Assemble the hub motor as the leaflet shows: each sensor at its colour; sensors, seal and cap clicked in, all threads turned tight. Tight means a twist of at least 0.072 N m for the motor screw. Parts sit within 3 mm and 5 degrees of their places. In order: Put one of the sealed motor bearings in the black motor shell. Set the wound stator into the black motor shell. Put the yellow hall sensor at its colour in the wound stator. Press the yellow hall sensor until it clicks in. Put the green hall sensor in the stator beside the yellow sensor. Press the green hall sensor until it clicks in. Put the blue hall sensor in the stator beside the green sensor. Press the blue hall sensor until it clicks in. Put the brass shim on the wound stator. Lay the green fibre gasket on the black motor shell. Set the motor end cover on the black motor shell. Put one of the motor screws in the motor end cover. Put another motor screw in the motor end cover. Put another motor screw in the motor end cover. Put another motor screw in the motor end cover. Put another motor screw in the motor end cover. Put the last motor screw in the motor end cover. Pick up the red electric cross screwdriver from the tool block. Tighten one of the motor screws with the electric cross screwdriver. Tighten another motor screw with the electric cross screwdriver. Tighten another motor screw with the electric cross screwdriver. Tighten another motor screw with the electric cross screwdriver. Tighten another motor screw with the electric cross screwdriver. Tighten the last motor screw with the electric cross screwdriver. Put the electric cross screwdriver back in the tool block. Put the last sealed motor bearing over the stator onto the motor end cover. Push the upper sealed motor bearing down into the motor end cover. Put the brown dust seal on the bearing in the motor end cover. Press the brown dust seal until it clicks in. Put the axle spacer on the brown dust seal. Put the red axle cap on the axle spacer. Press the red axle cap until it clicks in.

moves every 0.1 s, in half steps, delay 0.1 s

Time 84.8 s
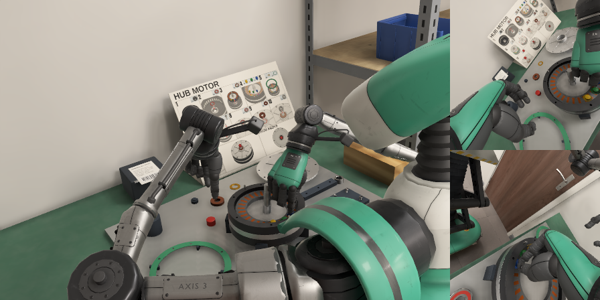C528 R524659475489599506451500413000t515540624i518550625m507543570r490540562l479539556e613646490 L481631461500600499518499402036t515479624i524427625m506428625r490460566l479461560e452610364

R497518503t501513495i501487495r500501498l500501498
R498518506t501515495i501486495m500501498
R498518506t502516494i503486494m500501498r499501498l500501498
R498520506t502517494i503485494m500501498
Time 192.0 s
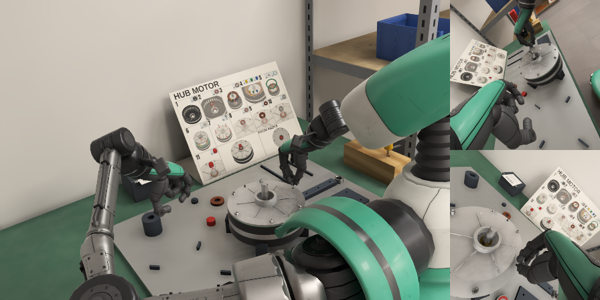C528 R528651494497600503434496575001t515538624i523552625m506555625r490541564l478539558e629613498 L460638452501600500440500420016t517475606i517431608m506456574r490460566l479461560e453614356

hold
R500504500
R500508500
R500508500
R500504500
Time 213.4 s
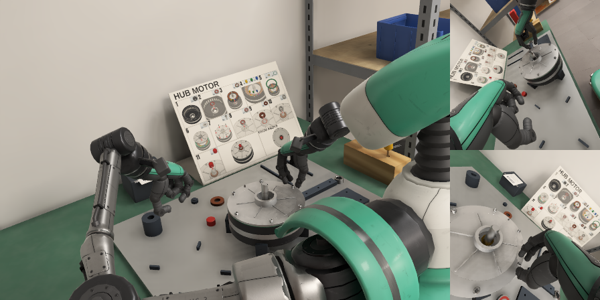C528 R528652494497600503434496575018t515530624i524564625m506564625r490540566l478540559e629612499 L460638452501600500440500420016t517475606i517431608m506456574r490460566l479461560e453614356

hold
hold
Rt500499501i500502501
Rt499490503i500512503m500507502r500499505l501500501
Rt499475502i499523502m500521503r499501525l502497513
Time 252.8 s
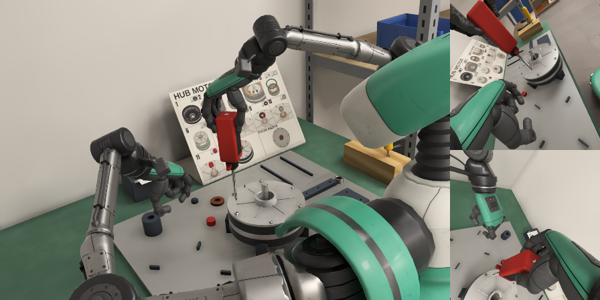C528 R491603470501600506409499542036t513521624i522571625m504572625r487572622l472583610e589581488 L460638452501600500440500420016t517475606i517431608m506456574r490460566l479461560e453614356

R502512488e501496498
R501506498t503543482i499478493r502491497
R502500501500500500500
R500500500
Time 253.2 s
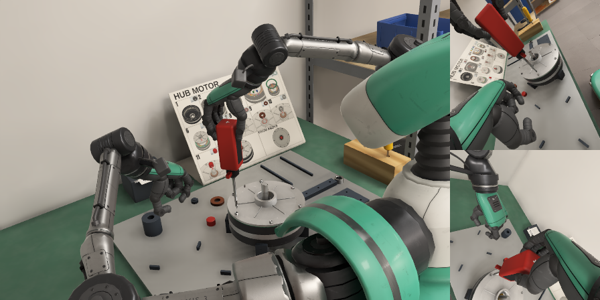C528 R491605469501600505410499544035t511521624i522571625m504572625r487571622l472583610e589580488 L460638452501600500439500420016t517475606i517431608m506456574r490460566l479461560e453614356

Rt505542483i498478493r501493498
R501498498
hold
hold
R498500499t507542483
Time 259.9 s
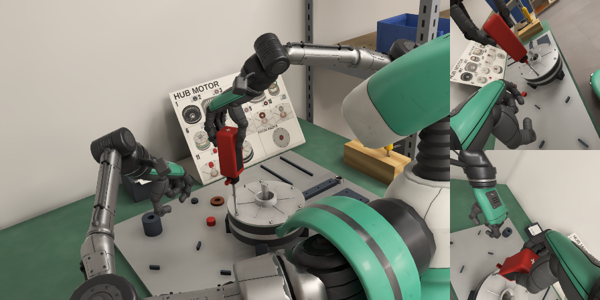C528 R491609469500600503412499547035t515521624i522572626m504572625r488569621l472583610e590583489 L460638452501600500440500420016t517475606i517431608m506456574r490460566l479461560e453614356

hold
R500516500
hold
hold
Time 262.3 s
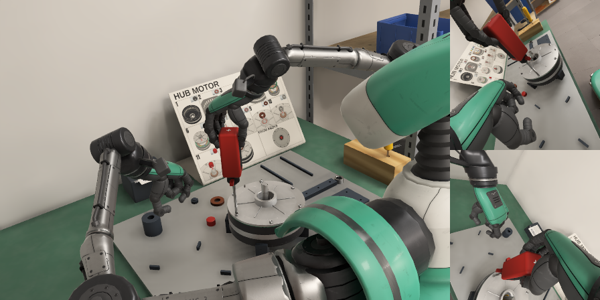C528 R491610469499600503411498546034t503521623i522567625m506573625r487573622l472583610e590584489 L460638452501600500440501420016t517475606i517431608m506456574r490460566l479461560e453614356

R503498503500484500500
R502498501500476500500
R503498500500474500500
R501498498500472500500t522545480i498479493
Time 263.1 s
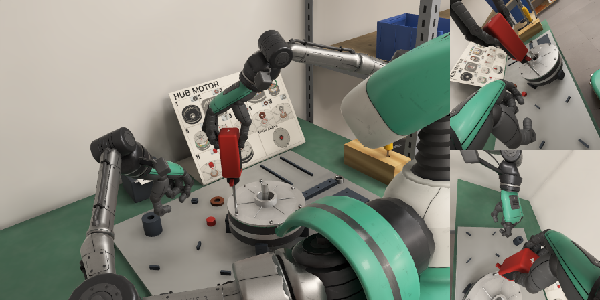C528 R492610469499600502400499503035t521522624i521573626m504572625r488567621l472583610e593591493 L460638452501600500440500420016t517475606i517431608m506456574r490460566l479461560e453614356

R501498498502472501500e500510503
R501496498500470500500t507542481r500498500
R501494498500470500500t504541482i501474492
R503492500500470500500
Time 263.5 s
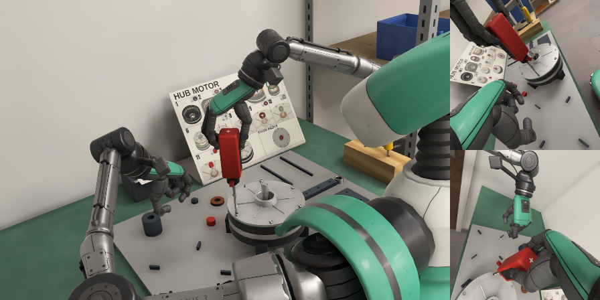C528 R492610469498600502402499483033t527523624i518573625m503569625r488566620l472583610e592594493 L460638452501600500440500420016t517475606i517431608m506456574r490460566l479461560e453614356

R503488500499470502500t498540483m501490496r500497500
R503488500499478502500
Rt494539483i502472491r500497500
Rt493539483r500497499
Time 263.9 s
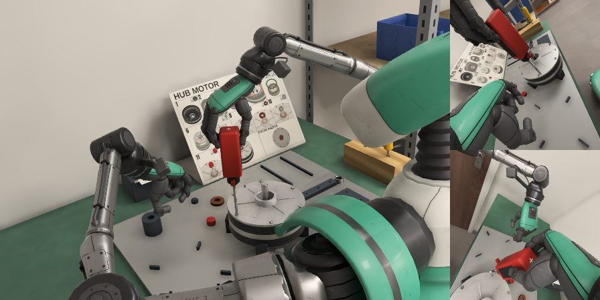C528 R492609469497600502406498467033t528524623i519574626m503569625r487564621l472583610e591596493 L460638452501600500440500420016t517475606i517431608m506456574r490460566l479461560e453614356

Rt492539483m501490496r501498500
hold
R503488500t493540483
R508474499
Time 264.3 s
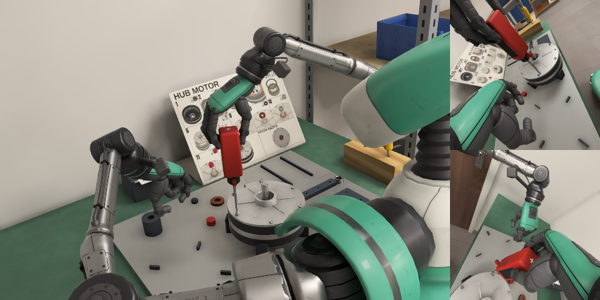C528 R492608469497600502405498468034t523523624i520574626m504571625r488566622l472583610e591595493 L460638452501600500440500420016t517475606i517431608m506456574r490460566l479461560e453614356

R528466500500512500500t494540483e523474503
R556468504501530498500r501494498
R577474507501548498500t496541483i499473492r501492497
R586480506500560500500
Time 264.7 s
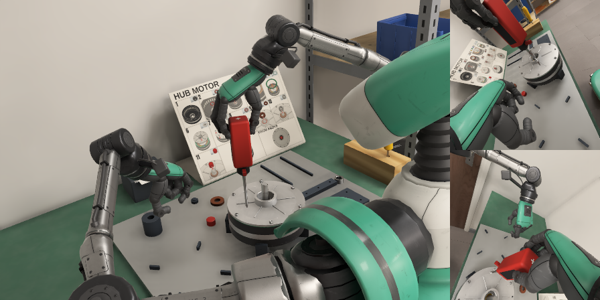C528 R502602470498600503401499487035t518522624i520573625m504572625r487568622l472583610e601590495 L460638452501600500440501420016t517475606i517431608m506456574r490460566l479461560e453614356

R589490505498566499500
R587496504500566497500
R581502505500558497500
R573508506500542497500t497542482i501475492e559488497
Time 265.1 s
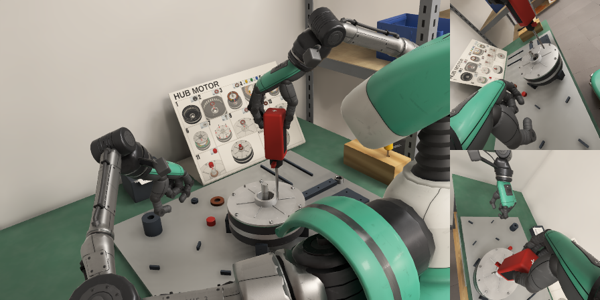C528 R523602472500600503407499537035t517522624i519572625m504571625r487568622l472583610e616586496 L460638452501600500440501420016t517475606i517431608m506456574r490460566l479461560e453614356

R555514506500524497500
R533514504501510498500
R514512501
R503506500
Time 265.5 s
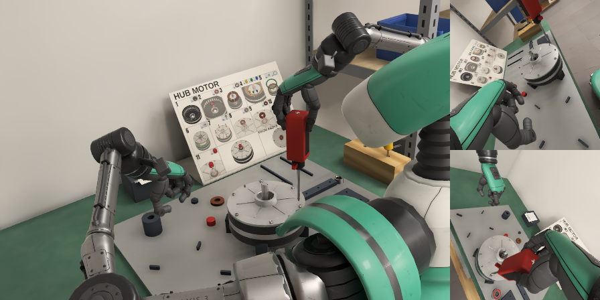C528 R529605473500600503410499544035t514521624i521572625m504572625r487569622l472583610e624587496 L460638452501600500440500420016t517475606i517431608m506456574r490460566l479461560e453614356

R498504499
hold
hold
R501498498
R500502500
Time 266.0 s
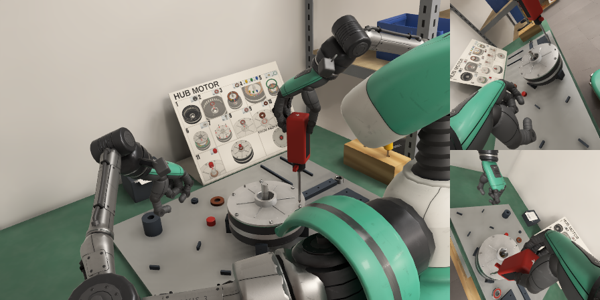C528 R529606472501600503410499543035t514521624i521572625m504572625r487569622l472583610e624587496 L460638452501600500440500420016t517475606i517431608m506456574r490460566l479461560e453614356

R500504500503500500500
R500506500504500498500
R501504498
R501506498
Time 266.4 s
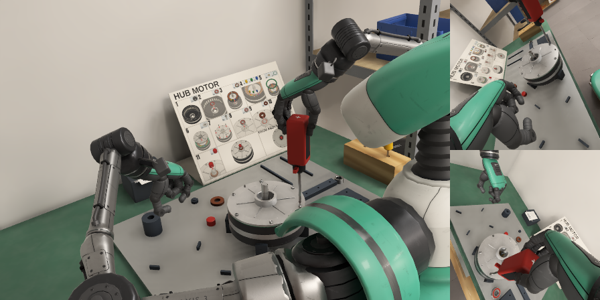C528 R529607473502600505410499543035t514521624i521572625m504572625r487569622l472583610e624587496 L460638452501600500440500420016t517475606i517431608m506456574r490460566l479461560e453614356

R501506498
hold
R500498500
hold
hold
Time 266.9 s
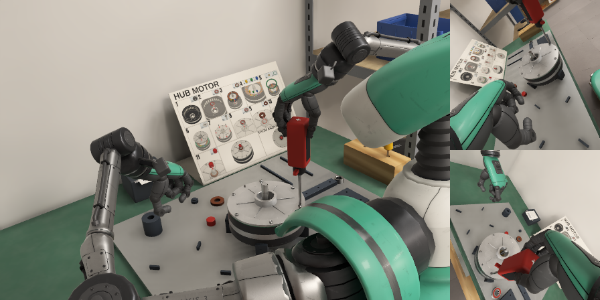C528 R529608473502600505410499543035t514521624i521572625m504572625r487569622l472583610e624588496 L460638452501600500440500420016t517475606i517431608m506456574r490460566l479461560e453614356

R501498498
R501504498t502542483i499476493m501487496r501490497
R502510501
R502512501500502500500
R500514500
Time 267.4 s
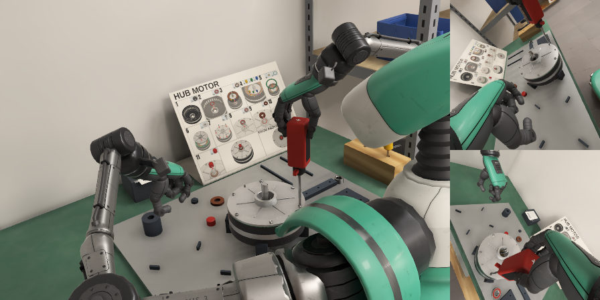C528 R529609473501600505410498544035t514521624i520572625m504572625r487569621l472583610e624588496 L460637452501600500440501420016t517475606i517431608m506456574r490460566l479461560e453614356

hold
hold
R500512500
hold
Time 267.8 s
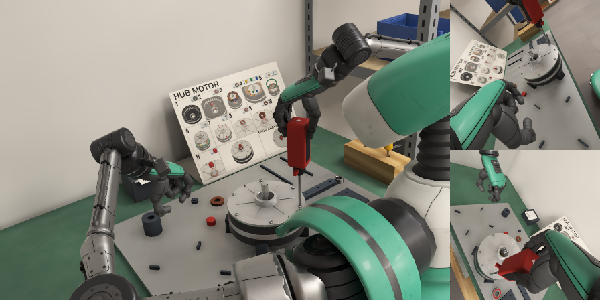C528 R529609472501600505410498544035t514521624i520572625m504572625r487569621l472583610e624588496 L460638452501600500440500420016t517475606i517431608m506456574r490460566l479461560e453614356

R501512498498502499500
hold
R498512499
hold
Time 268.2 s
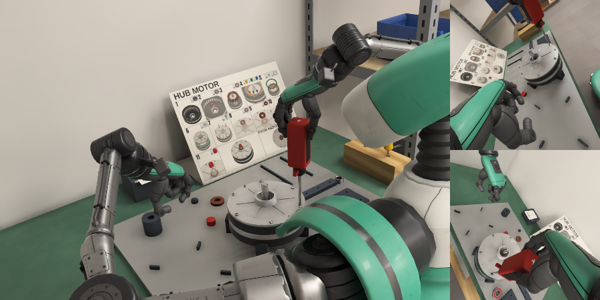C528 R529609472501600505411498545035t514521624i520572625m504572625r487569621l472583610e624588496 L460638452501600500440500420016t517475606i517431608m506456574r490460566l479461560e453614356

R500512500
R500512500500502497500
hold
R500512500
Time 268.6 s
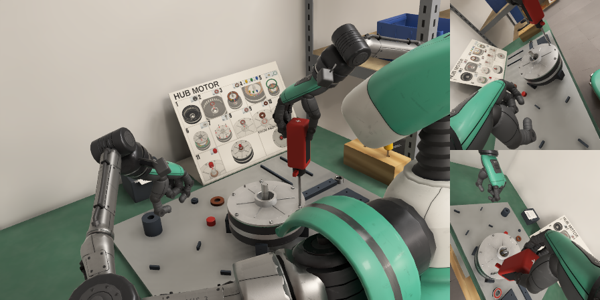C528 R529609472501600505411499546035t514521624i520572625m504572625r487569621l472583610e623588496 L460638452501600500440500420016t517475606i517431608m506456574r490460566l479461560e453614356

R501512498
R501514498498502499500
hold
R500512500
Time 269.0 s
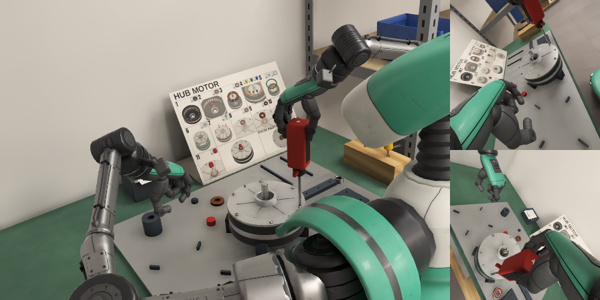C528 R529609472501600505411498546035t514521624i520572625m504572625r487569621l472583610e623588496 L460637452501600500440500420016t517475606i517431608m506456574r490460566l479461560e453614356

hold
hold
R502514501498502499500
hold
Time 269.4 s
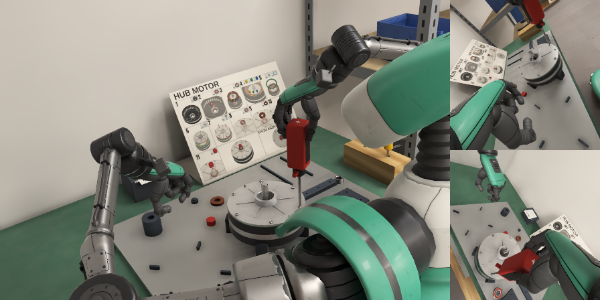C528 R529609472501600505412498547035t514521624i520572625m504572625r487569621l472583610e623588496 L460638452501600500440500420016t517475606i517431608m506456574r490460566l479461560e453614356

hold
hold
hold
hold
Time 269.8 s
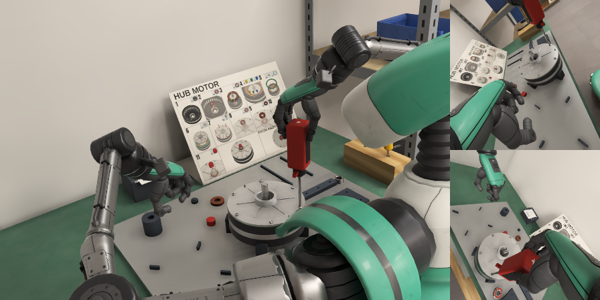C528 R529610472501600505412498547035t514521624i520572625m504572625r487569621l472583610e623588496 L460638452501600500440500420016t517475606i517431608m506456574r490460566l479461560e453614356

R500512500498502499500
hold
R500514500
hold
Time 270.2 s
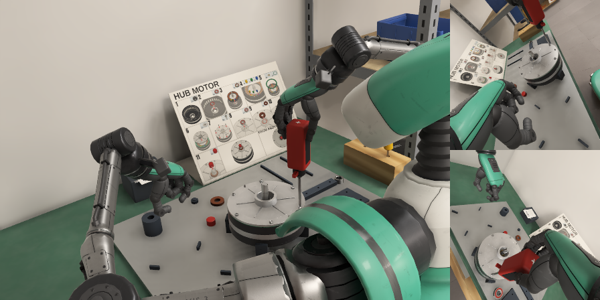C528 R529610472501600505412498548035t514521624i520572625m504572625r487569621l472583610e623588496 L460638452501600500440500420016t517475606i517431608m506456574r490460566l479461560e453614356

R502512501500502497500
hold
hold
R499512502
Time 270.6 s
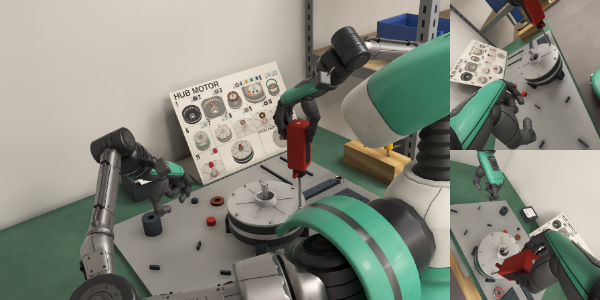C528 R529610472501600505413498548035t513521624i520571625m504572625r487569621l472583610e623588496 L460638452501600500440500420016t517475606i517431608m506456574r490460566l479461560e453614356

hold
R502512501498502499500t505543482i500478493m500488496r502490496
hold
hold
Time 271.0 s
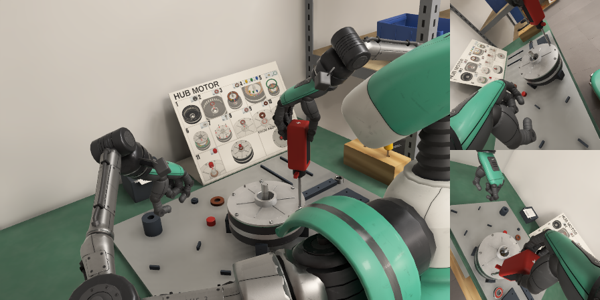C528 R529610472501600505413498549035t509520624i521570625m504572625r488571621l472583610e623588496 L460638452501600500440501420016t517475606i517431608m506456574r490460566l479461560e453614356

R500514503t509543483i499481495m500488497r501491497
R500498503500500500500t513544483
Rt517545483i499485496r500490497
Rt520545483r500490497
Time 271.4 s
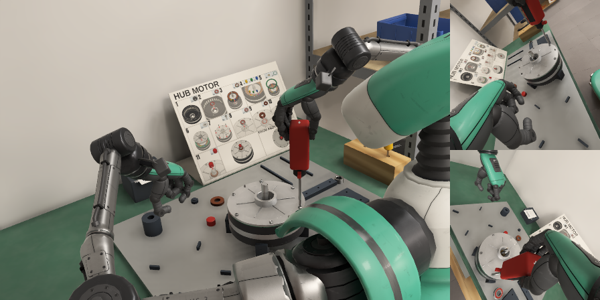C528 R529610471500600506411498546034t502520623i522566625m506572625r488572620l472583610e623588496 L460638452501600500440500420016t517475606i517431608m506456574r490460566l479461560e453614356

Rt523545482
hold
R502498501500500497500t524546481m498487496
R502498501501488498500
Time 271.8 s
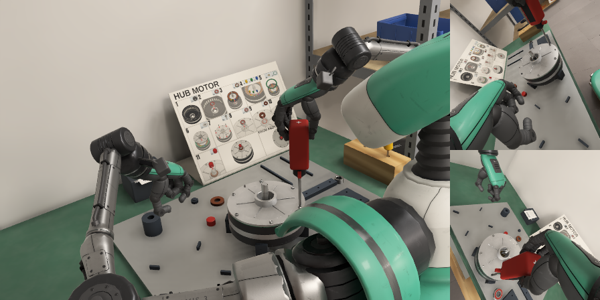C528 R529610472500600505411498545035t504520623i522567625m506573625r487571620l472583610e623588496 L460638452501600500440500420016t517475606i517431608m506456574r490460566l479461560e453614356

R502498501500478500500t525546481i498484495m498486496r500492498
R502498501500474500500
R500498500501474498500
R498498499501474498500t520545480i497480493r501493498
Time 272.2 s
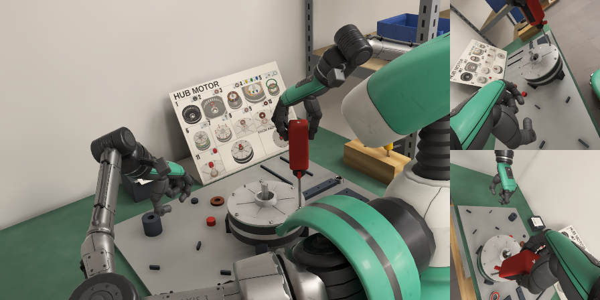C528 R529610472499600506403498526036t512521624i522570626m505573626r487569620l472582610e626592497 L460637452501600500440500420016t517475606i517431608m506456574r490460566l479461560e453614356

R498498499500474500500
R500498500500472500500
R503498500500472500500t513543481i499476493r501494498
R501494498500472500500
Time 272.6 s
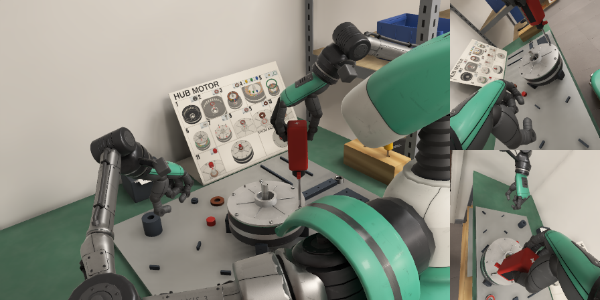C528 R529610472499600505400498503035t521522624i520573626m504572626r487566619l472582610e627596497 L460638452501600500440500420016t517475606i517431608m506456574r490460566l479461560e453614356

R501492498500472500500t507541482i499474492r501495499e502506501
R501490498500470500500t503540482i499473491e499506502
R501488498502474501500e502504501
Rt498539483i501472491m501489496r501497499
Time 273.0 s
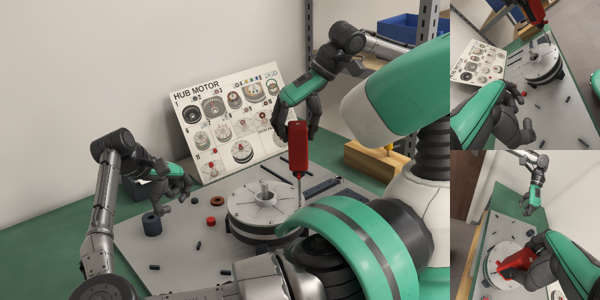C528 R529609472497600505402498481033t528524623i518574626m503570625r487562619l472582610e627597498 L460638452501600500440500420016t517475606i517431608m506456574r490460566l479461560e453614356

R503494497500498500500t495539484
Rt493538484r501498500
hold
Rt492539484
